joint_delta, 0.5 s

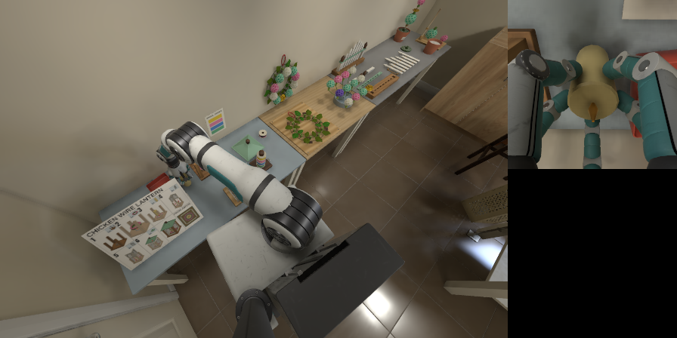R joints -21 80 61 0 38 -23, 657 231 80, 0 0 -100, 72 69 0, 42, tips 0 -30 146, 29 -9 146, 18 24 146, -17 23 146, -27 -9 146. Torso joints 897. Base. Camera 1 153 1066, 43 -27 -86, -53 -85 0

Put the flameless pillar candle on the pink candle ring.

R500455540500504500484t500512495i482506491m490486493r511485491l517506492 B500500500
